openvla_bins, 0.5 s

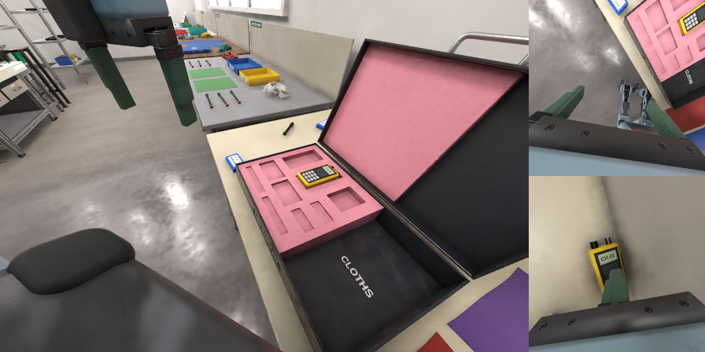R 858 299 208, 43 50 75, 83 -55 -11, 0. L -154 -97 245, 0 71 70, 91 29 -30, 110. Base. Head 25 44. Camera 423, 0 -71 -70

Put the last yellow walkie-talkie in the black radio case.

133 132 134 130 133 126 0 128 128 128 128 128 128 255 128 128 128 128 128
